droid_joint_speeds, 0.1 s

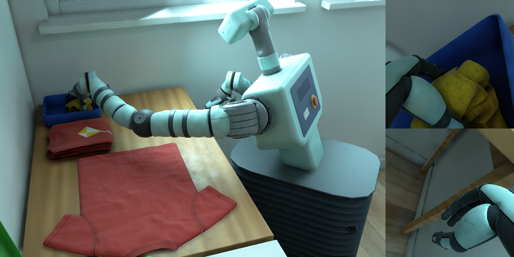R joints 32 39 -20 144 74 -125 79, 423 -153 673, -11 0 -99, 93 35 -10, 19, tips 13 24 105, 18 56 105, 4 55 105. L joints 93 39 -30 46 69 -67 23, 840 219 804, 18 -4 -98, -96 21 -18, 76, tips 12 6 104, 18 -83 106, 4 -83 106. Torso joints 65. Base. Camera -192 1156 1536, 41 -74 -53, -88 -48 0

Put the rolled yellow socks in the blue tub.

[0.00, 0.00, 0.00, 0.01, 0.00, 0.00, 0.00, 0.76, 0.000, 0.000, 0.000, 0.000, 0.000, 0.000, 0.000, 0.000, 0.000, 0.00, 0.01, 0.00, 0.02, 0.00, -0.01, 0.01, 0.00, 0.001, 0.013, -0.005, 0.000, 0.000, 0.000, 0.000, 0.000, 0.000, 0.000, 0.000, 0.000, 0.00]
